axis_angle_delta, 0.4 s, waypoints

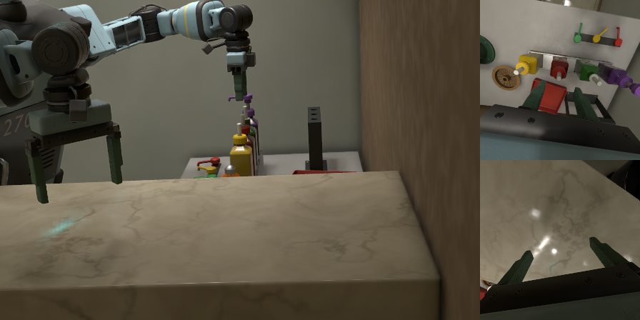R 551 -420 358, 0 1 -100, -50 -86 0, 110. L 372 546 284, 0 1 -100, -26 97 1, 54. Base. Camera 1243 -1279 705, -42 86 -29, 91 42 -7

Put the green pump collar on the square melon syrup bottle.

right position: 0.0 0.1 0.1
left position: 0.0 0.0 0.6; rotation: -0.28 0.96 -0.09 0.1
base: 0.1 0.0 0.0
